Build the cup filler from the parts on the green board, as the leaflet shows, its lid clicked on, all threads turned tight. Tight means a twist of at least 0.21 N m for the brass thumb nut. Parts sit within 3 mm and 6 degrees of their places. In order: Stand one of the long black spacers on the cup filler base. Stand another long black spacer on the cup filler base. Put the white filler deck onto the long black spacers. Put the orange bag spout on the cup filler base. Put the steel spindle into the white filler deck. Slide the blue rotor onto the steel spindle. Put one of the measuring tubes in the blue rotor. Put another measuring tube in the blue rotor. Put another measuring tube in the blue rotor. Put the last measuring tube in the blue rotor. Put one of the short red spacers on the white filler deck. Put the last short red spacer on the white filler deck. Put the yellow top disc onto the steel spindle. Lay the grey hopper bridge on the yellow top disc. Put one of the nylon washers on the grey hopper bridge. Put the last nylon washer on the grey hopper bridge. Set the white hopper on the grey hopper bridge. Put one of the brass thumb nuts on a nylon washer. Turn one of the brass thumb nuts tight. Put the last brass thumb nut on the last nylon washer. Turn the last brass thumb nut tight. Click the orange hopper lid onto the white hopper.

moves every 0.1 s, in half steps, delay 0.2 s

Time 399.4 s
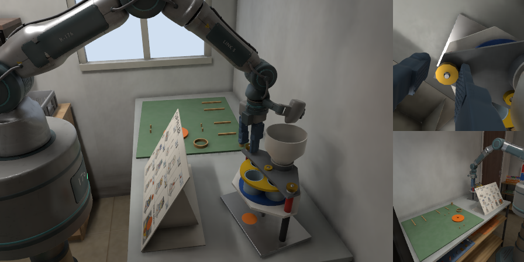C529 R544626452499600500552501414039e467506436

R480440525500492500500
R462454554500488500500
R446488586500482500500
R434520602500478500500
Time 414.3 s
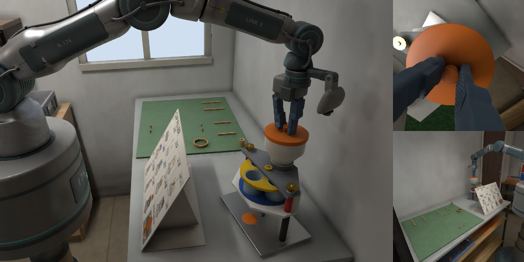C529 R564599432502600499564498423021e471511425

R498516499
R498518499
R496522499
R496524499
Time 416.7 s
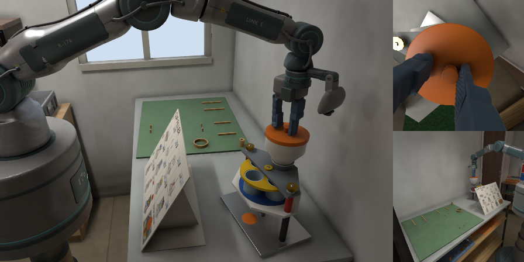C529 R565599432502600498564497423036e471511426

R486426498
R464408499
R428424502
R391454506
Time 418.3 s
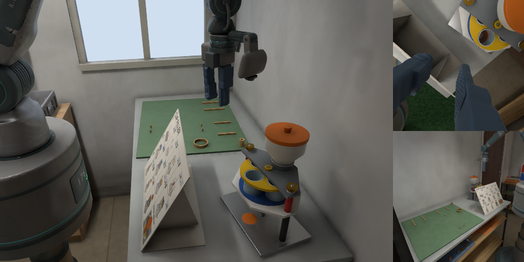C529 R517577434502600498564497423036e431466424

hold
hold
R497498500
hold
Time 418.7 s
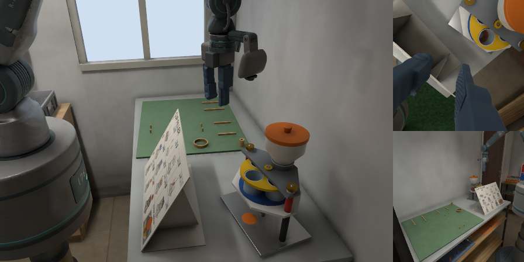C529 R516577434502600498564497423036e431466424

hold
hold
hold
hold
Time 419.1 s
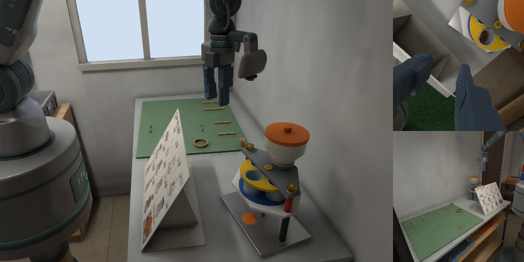C529 R516577434502600498564497423036e431466424

done
